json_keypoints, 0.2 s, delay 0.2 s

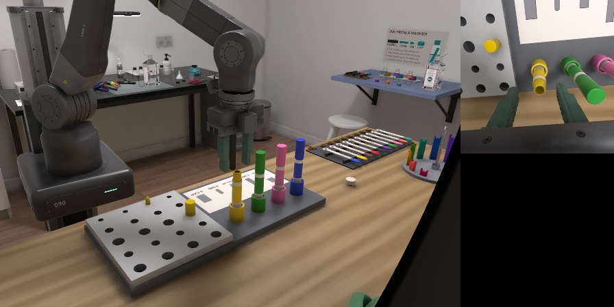R 505 232 158, 0 0 -100, -6 100 0, 49. Camera 1061 -174 464, -75 53 -39, 57 82 1
{"arm": {"points": [504.8, 232.1, 277.7, 506.8, 197.4, 157.8, 502.7, 266.0, 157.6]}}

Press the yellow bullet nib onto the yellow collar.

{"arm": {"points": [453.2, 179.9, 280.5, 454.2, 159.4, 160.6, 451.8, 199.6, 160.4]}}
